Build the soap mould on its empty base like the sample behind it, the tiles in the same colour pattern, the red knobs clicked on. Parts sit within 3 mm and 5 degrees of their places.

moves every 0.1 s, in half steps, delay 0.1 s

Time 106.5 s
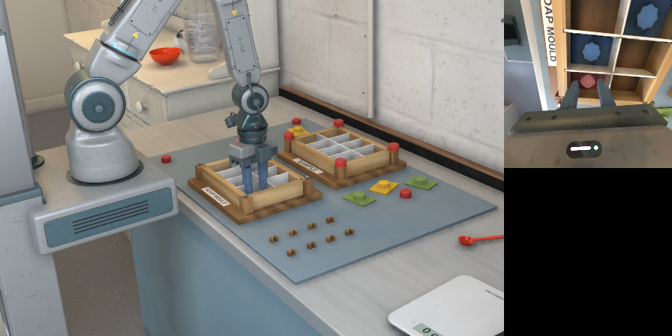C524 R496676611500600500575500566033e468532601

R560464504500456500513e500492470
R583488506500442500500e530514470
R592500505500434500500e546528472
R594508505500432500500e552538472
R595508506500432500500e555540470
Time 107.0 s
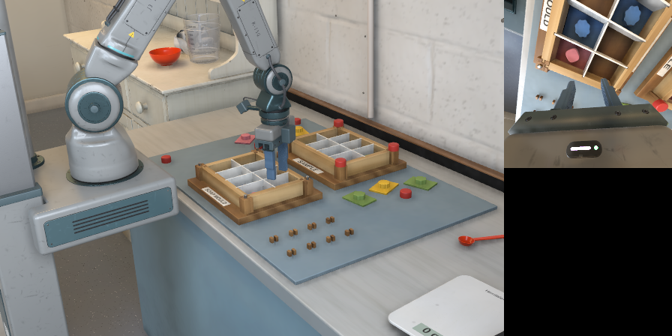C524 R513670612500600500540500592046e475535594

R595508506500432500500e555544470
R595508506498430499500e553546470
R595510508498430499500
R595508508501432498500
R593508507501434498500
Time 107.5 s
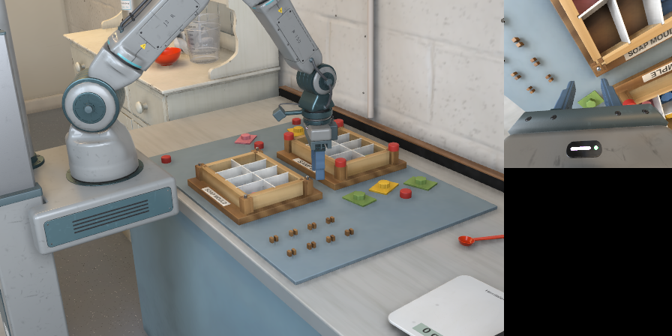C524 R537673614500600499480501598046e488548586

R587510505500436500500
R575520505500446500500
R558528503501458498500
R534532501501476498500
R514528503501488498500
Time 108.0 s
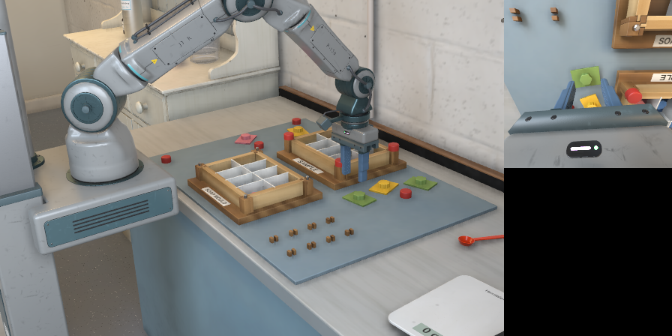C524 R556677614500600500438500579046e498561583

R504518501
R500508500500500500500
hold
hold
hold
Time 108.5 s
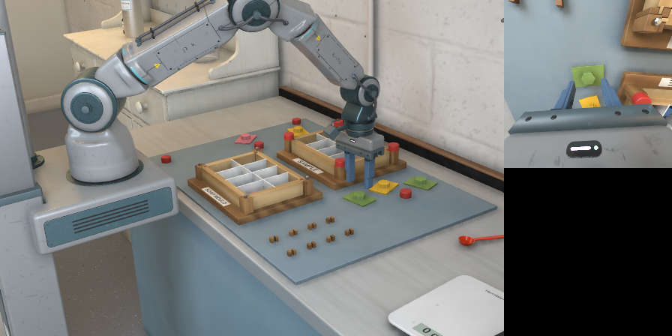C524 R557681615500600500437500577046e499563583

R500516500
R501532503
R501544503
R504540501
R503528499
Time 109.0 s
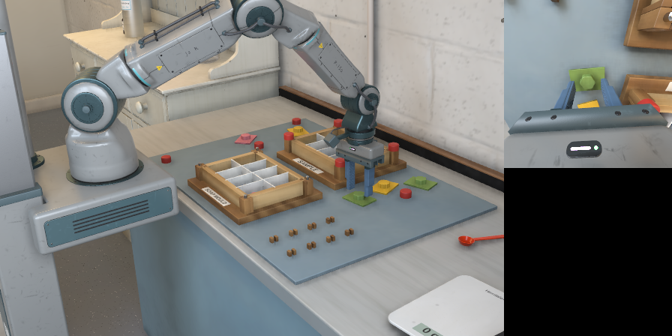C524 R557688615500600500437500577046e501568584

R500514500
hold
hold
hold
R500500500500500500474
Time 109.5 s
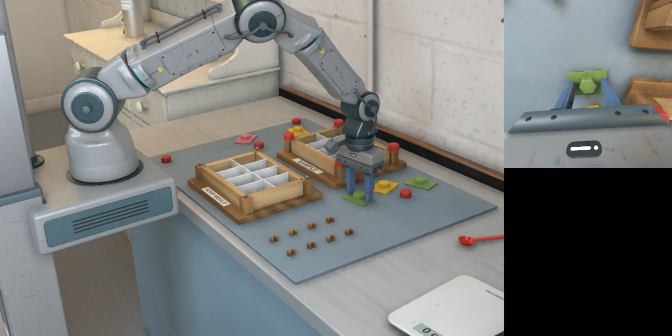C524 R557690615500600500437500577046e502569584

hold
hold
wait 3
R500480500500500500490
R500456500
R500432500
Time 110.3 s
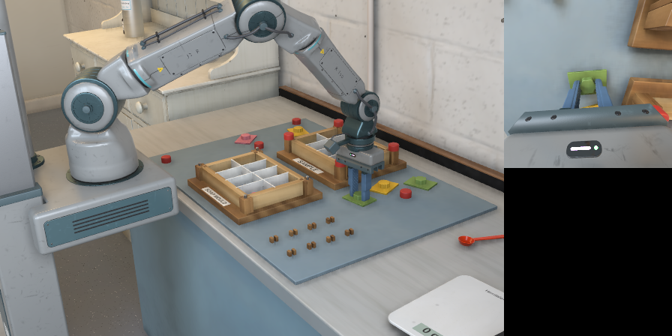C524 R557687615500600500437500577026e500567584

R493422502500498500500
R471426509500486500500
R444440521500472500500e463442489
R410468532499456502500e461446495
R386492541499444502500e463452504
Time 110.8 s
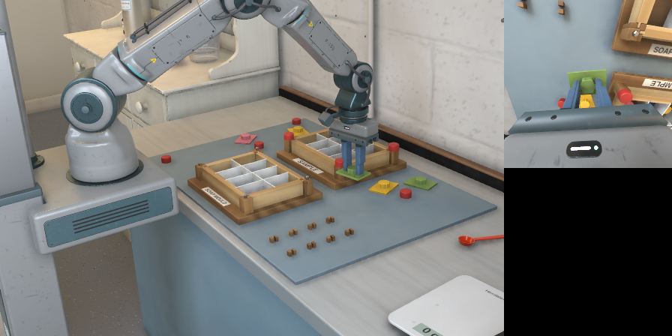C524 R550671618501600500427500569026e492553582

R372506546499438502500e464456513
R369508547500436500500e466460518
R372508546500436500500e469464523
R372508546500436500500
R372506546499438502500
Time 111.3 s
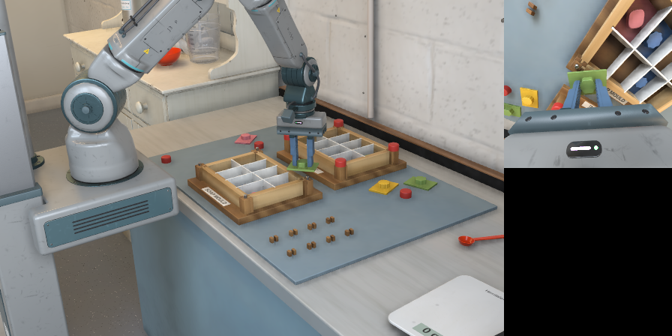C524 R518672629501600500402501521026e483543588

R372506546499438502500
R374506545499438502500
R378506544500440500500
R393504539500448500500
R413504531500458500500
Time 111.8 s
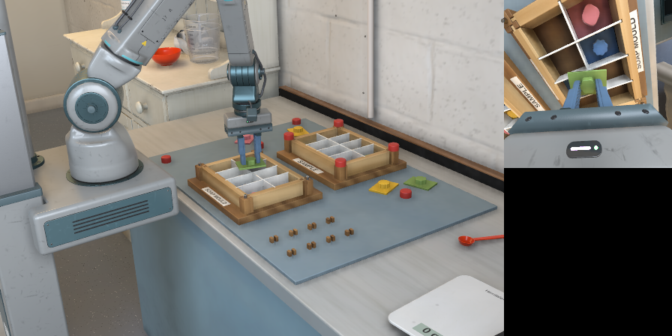C524 R487673641501600500405500467026e475537601

R440504521499470502500
R461502514501480503500
R478502507502490501500
R493500502500496500500
hold
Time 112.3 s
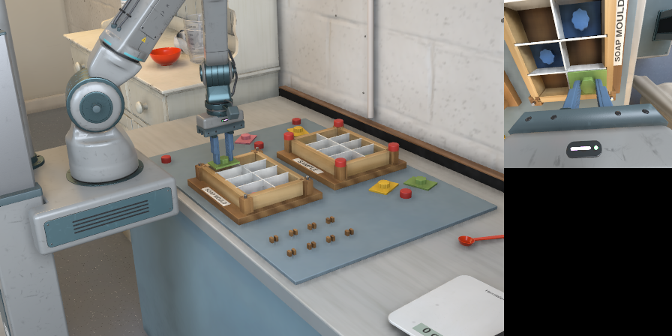C524 R475674645500600500414500449026e472536606

hold
hold
R501502504
R503504510
R504506508
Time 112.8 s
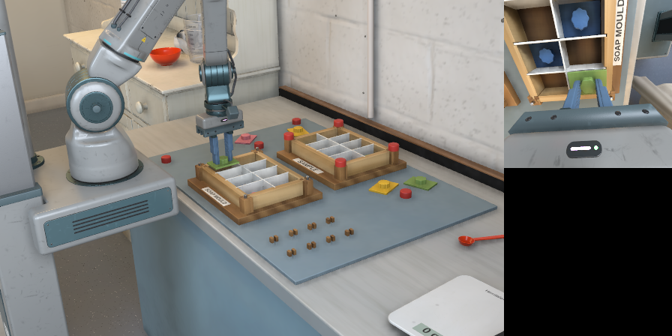C524 R475674646500600500414500449026e473537606

R501506503
R500510500e507508505
R498516499e510510508
R500526500
R500532500
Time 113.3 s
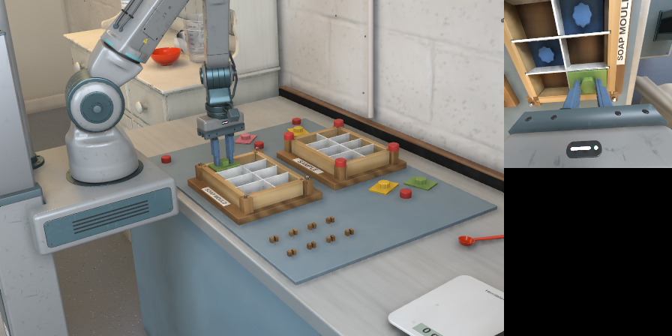C524 R475677647500600500414500449026e475539608

R500534500
R500532500
R500524500
R500516500
R500508500
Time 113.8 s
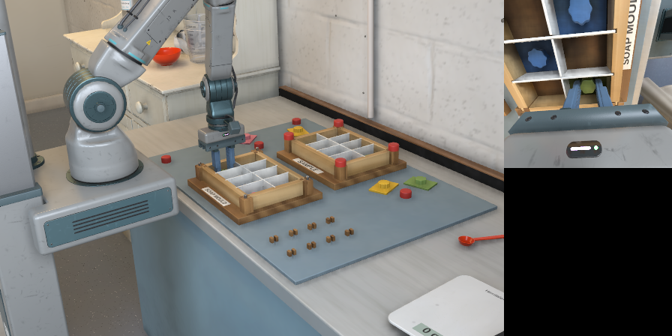C524 R475685647500600500414500449026e477544615

hold
hold
R500502500500500500510
R500502500500500500507
R502502501
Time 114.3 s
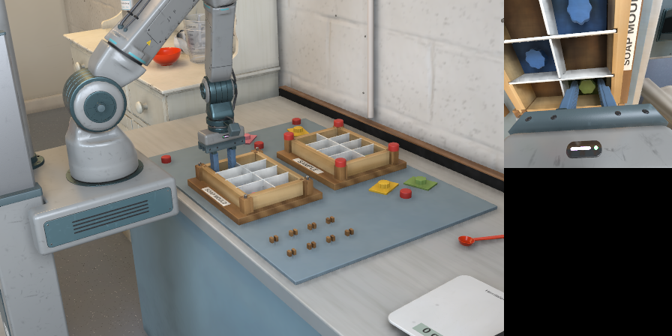C524 R475685646500600500414500449033e477544615

hold
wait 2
R502484501
R502464501
R501442503
R500434511500498500500
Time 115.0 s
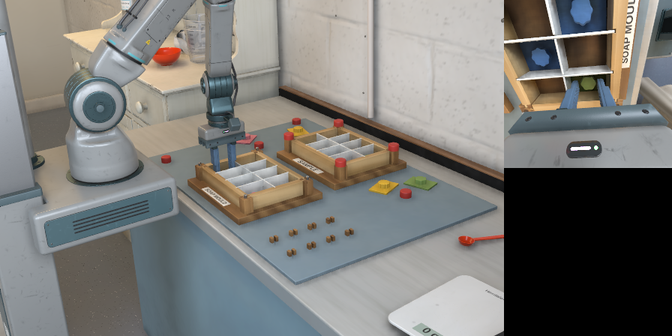C524 R476679647500600500414500449033e475540609

R505444540500490500500
R509464571500482500513
R514490600500476500500
R517508614500472500500
R519518621500470500500
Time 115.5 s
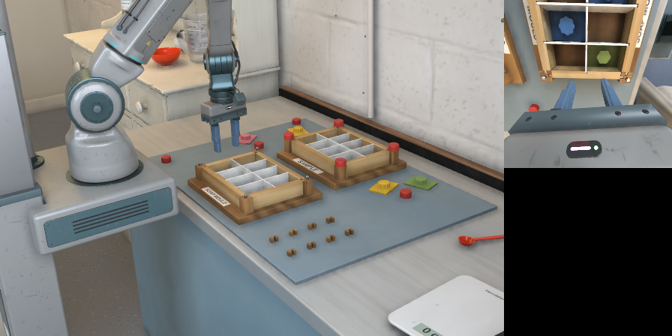C524 R478671665500600500423500436046e478543611

R518518623500470500500
R516516622502470501500
R516516622502470501500e526576564
R518518623503468499500e519580566
R518518623501470498500
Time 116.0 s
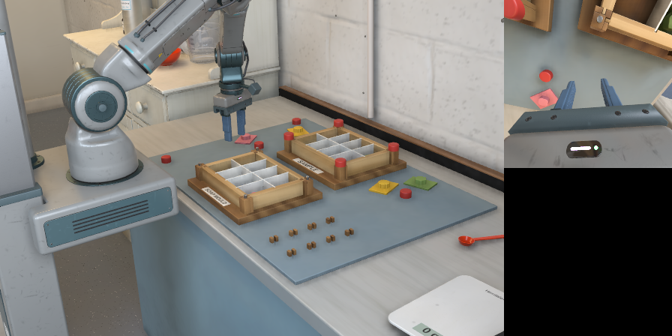C524 R483676696499600500443499418046e485562628

R518516619501470498500
R516514612503472499500
R516512594503476499500
R511510576503482499500
R508506556501488498500
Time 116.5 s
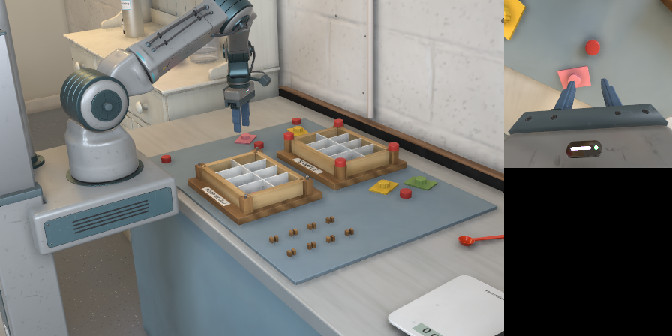C524 R487680722500600500462500407046e483580644

R505504535500492500500
R502502518
R502500505502498501500
hold
hold
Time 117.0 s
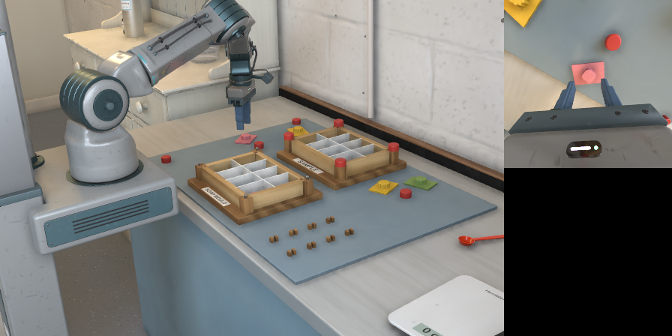C524 R488680727499600500466500406046e482583647

R500500500
R501510498
R503526497500498500500
R503540497498496499500
R503544497
R501536498
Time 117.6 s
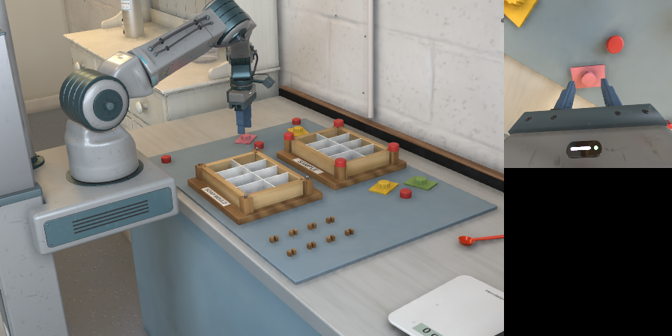C524 R488686726500600499468499405046e482587648

R501522498
hold
R500502500
R500500500500500500474
hold
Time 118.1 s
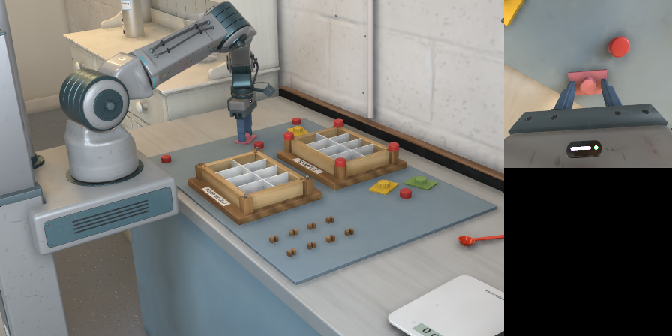C524 R488690726500600499468499405046e482589649

hold
hold
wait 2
R500482500500500500490
R499462497e505478487
R500442489500502500500
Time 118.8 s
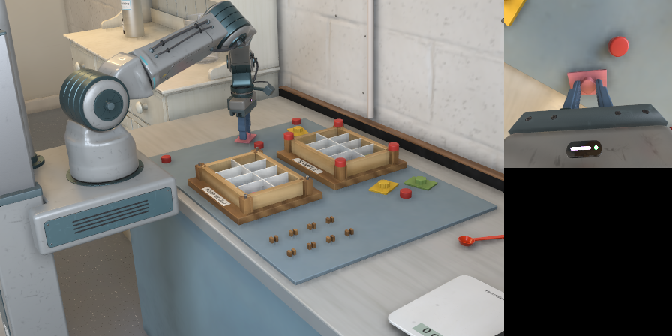C524 R488686726500600500468500405026e482587648

R500438475500506500500
R503446442500518500500
R505462406500528500500
R508476382500534500500
R507482377500536500500e517424415
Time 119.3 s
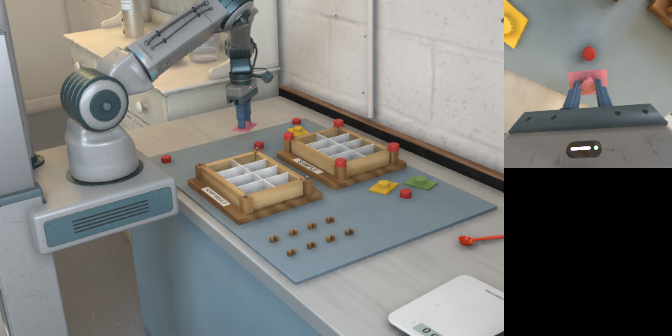C524 R489675709501600500452500412026e485569634

R506484375499536502500
R506484375499536502500
R506482373499536502500
R505484377498536499500
R506484379498536499500
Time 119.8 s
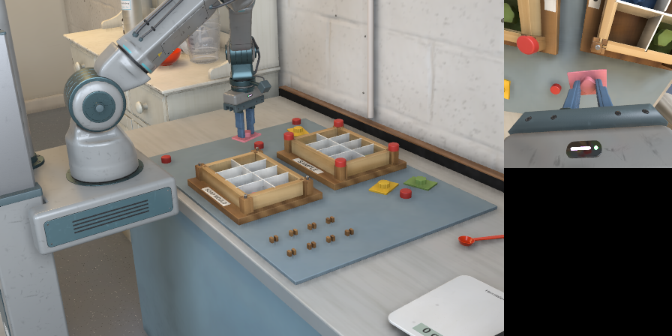C524 R490671678500600501427501431026e485551614

R506488387499532502500
R503500406499528502500
R504514427500522500500
R502524458498512499500
R500526481
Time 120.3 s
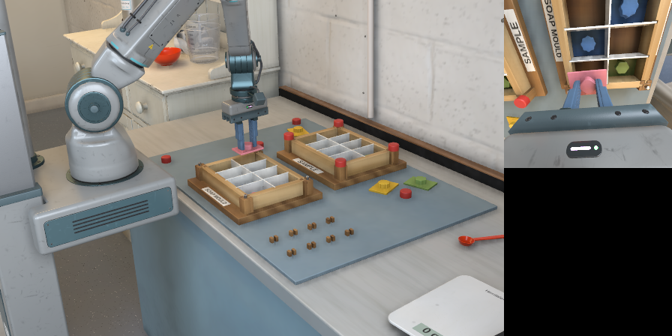C524 R491672657500600500414500449026e481543603

R499518496
R500506500500500500500
hold
hold
hold
R501506498500502500500e508508496
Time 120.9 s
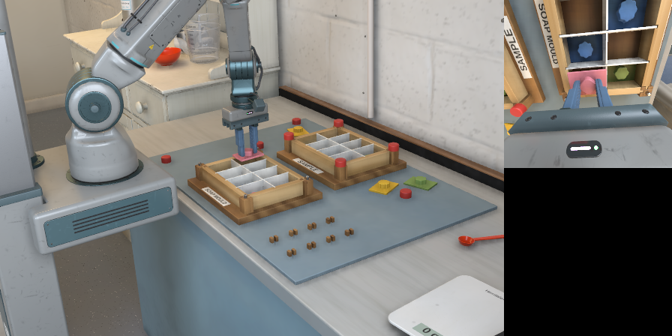C524 R491674656500600500414500449026e482544604

R501512498e509510499
R501516498
R502516501
R500524500
R500532500
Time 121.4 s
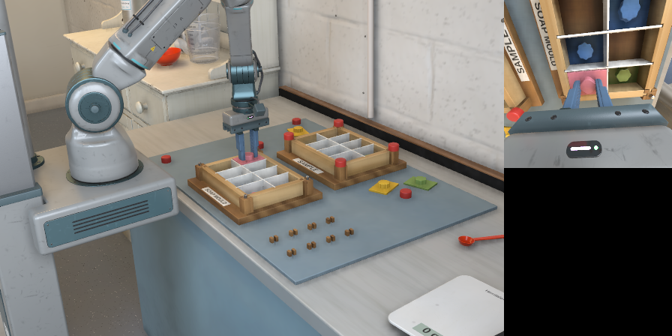C524 R491678656500600500413500450026e484547606

R500536500
R502532501
R500524500
R500516500
R500508500
